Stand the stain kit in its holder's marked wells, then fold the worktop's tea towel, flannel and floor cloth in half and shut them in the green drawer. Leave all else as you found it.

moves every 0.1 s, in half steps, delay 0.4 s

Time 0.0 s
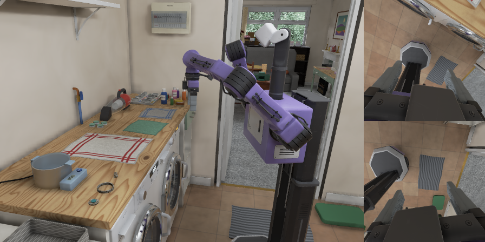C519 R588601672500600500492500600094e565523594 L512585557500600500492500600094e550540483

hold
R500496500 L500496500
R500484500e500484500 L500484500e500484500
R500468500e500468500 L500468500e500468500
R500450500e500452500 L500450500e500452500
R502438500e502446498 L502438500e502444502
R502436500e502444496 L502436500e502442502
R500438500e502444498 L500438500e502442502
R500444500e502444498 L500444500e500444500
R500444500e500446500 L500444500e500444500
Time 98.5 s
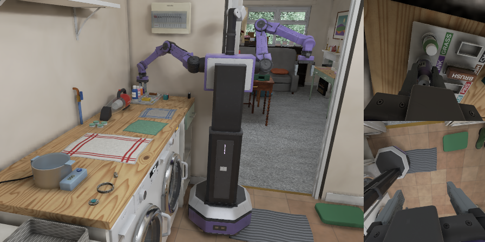C519 R710572721500600500599500489094e638493757 L414631830500600500598500481029e474533789

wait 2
L500480500500500500504
L502458500
L502432500
L506416497
L529416491500502500500
L556430480500504500500
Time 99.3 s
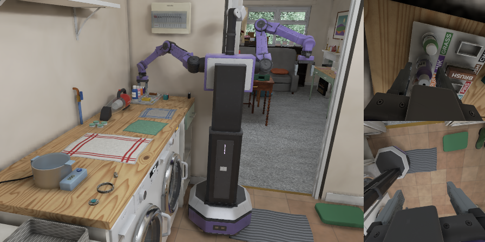C519 R710572721500600500599500489094e638493757 L414627830500600500598500481054e474532789

L584460472500506500500
L601486466498508500500
L611504463498508500500e571434489
L613512463498508500500e571442489
L615514463500508500500e567448487
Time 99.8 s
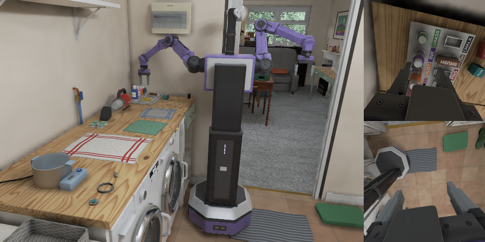C519 R710572721500600500599500489094e638493757 L421614828500600501598500480054e481518785

L615516463500508498500e563454484
L611524463500510498500
L605536466498510498500
L588548471498508500500
L568556477498506500500
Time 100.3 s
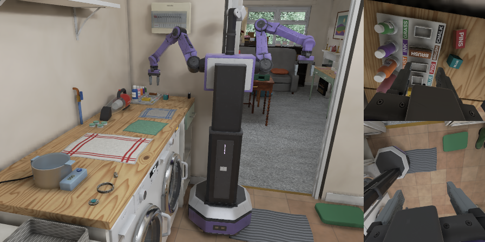C519 R710572721500600500599500489094e638493757 L445616820499600500597501474054e496505782

L549552483500506498500
L533542489
L520526494
hold
hold
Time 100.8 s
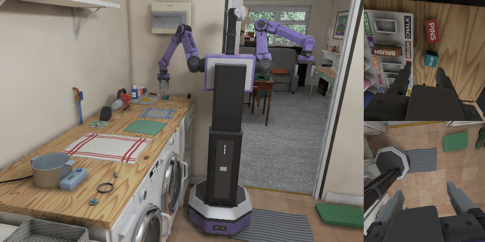C519 R710573721500600500599500489094e638493757 L463626814500600500595500468054e501503782

hold
hold
hold
L500520502500502502500
L500540502
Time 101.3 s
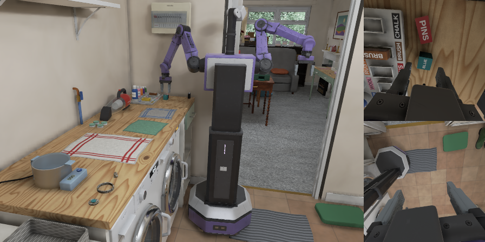C519 R710573721500600500599500489094e638493757 L465628813500600500595500468054e500503783

L500558502
L500560502500502500500
L500544500
hold
hold
hold
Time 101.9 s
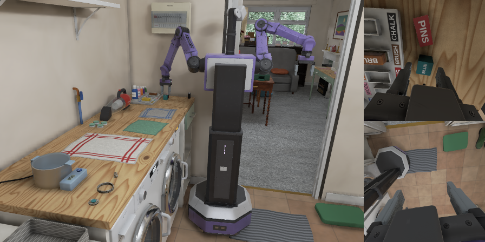C519 R710572721500600500599500489094e638493757 L465637814500600500594500466054e497508787

hold
hold
L500500500500500500497
hold
L500500500500500500497
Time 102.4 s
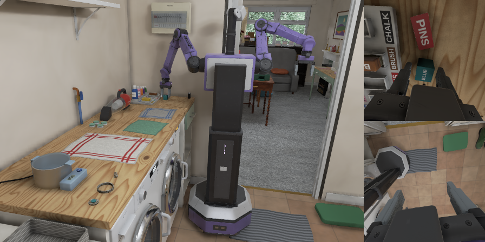C519 R710573721500600500599500489094e638493757 L465639813500600500594500466054e495510788

hold
L500500500500500500497
hold
L500500500500500500497
hold
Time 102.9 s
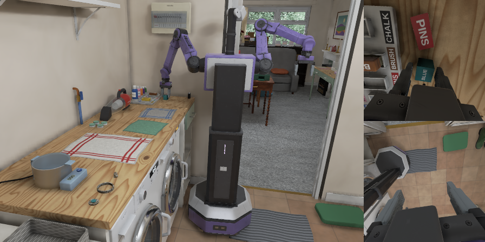C519 R710572721500600500599500489094e638493757 L465639813500600500594500466049e495510788

L500500500500500500497
hold
L500500500500500500497
hold
L500500500500500500497
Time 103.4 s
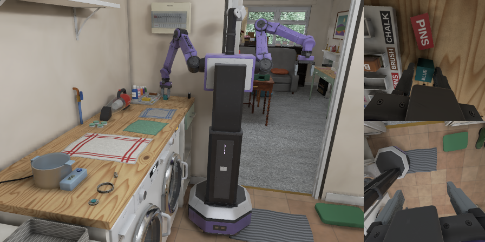C519 R710572721500600500599500489094e638493757 L465639813500600500594500466040e495510788

hold
L500500500500500500497
hold
L500500500500500500497
hold
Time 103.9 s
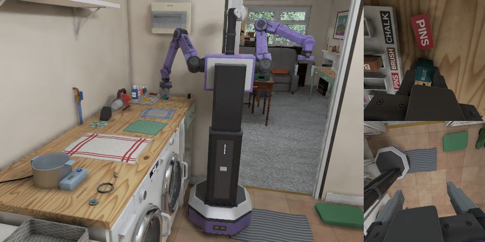C519 R710572721500600500599500489094e638493757 L465639813500600500594500466033e495510788

hold
L500482500500500500497
L498460498
L496434498
L491420493
L472420483500496500500e526460461
L447432469500494500500
L423456457500490500500
L409476451500490500500
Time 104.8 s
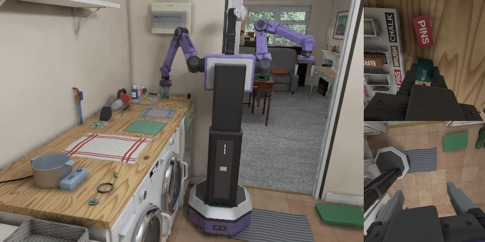C519 R710572721500600500599500489094e638493757 L464632813500600500594500466033e499504783

L402490447500488500500
L400492446500488500500
L402494443498488500500
L406498447498488500500
L425520457
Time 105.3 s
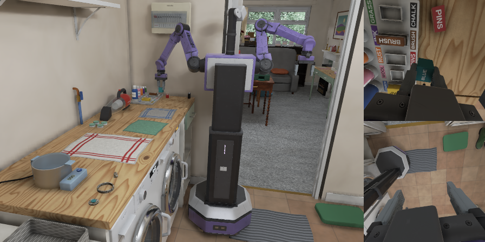C519 R710573721500600500599500489094e638493757 L451621806500600500596500471033e495501776

L449540471500494500500
L474550484
L489546495
L498530500500500502500
hold
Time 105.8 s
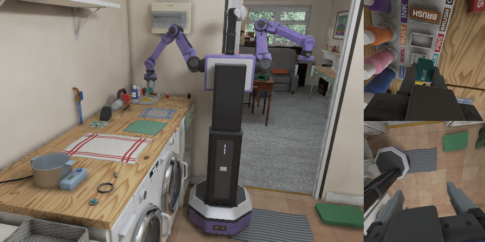C519 R710573721500600500599500489094e638493757 L433622796501600500598499478033e483506773

hold
hold
hold
hold
L500500500
